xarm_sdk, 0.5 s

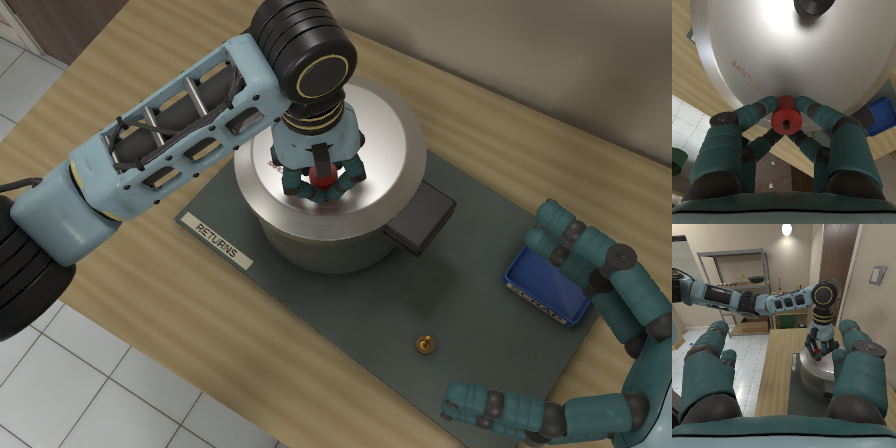R 475 -90 436, -1 100 -7, 100 1 -4, 112, tips 19 -66 131, 19 66 131, -19 66 131, -19 -66 131. L 591 138 213, 0 0 -100, 67 -74 0, 16, tips 19 19 131, 19 -13 131, -19 -6 131, -19 9 132. Base. Camera 344 -61 807, 32 24 -92, 52 -86 -5
right.set_servo_cartesian([475.5, -90.3, 436.2, -148.2, -85.3, 58.7])
right.set_gripper_position(850)
right.move_thumb(18.6, -65.9, 131.2)
right.move_index(18.6, 65.7, 131.2)
right.move_middle(-18.6, 65.7, 131.2)
right.move_ring(-18.6, -65.7, 131.2)
left.set_servo_cartesian([590.8, 138.3, 212.6, -179.8, 0.1, 42.1])
left.set_gripper_position(125)
left.move_thumb(18.6, 19.2, 131.4)
left.move_index(18.6, -13.4, 131.1)
left.move_middle(-18.6, -5.6, 131.5)
left.move_ring(-18.6, 9.0, 131.7)
base.move(0.0, 0.0, 0.0)

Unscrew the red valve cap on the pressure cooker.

right.set_servo_cartesian([475.6, -90.1, 436.3, -149.1, -85.3, 59.5])
left.set_servo_cartesian([590.9, 138.5, 212.4, -179.8, 0.1, 42.1])
left.set_gripper_position(120)
left.move_thumb(19.0, 16.2, 130.7)
left.move_index(18.6, -14.6, 130.9)
left.move_middle(-18.6, -7.4, 130.7)
left.move_ring(-18.6, 12.9, 131.1)
